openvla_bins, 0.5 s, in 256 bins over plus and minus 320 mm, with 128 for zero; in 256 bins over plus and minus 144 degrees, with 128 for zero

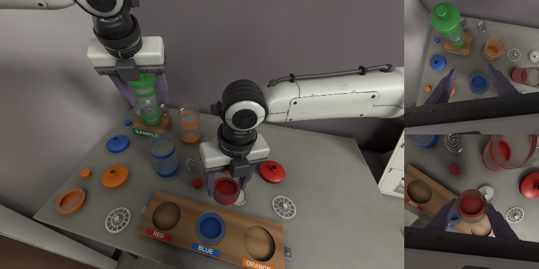R 63 137 444, 1 70 71, 98 -15 14, 74. L -141 -95 454, -2 39 92, 100 -6 5, 76. Base. Head 3 45. Camera 512, 0 -70 -71

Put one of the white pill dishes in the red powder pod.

75 142 123 128 128 128 126 98 85 151 137 130 130 152 128 128 128 128 128
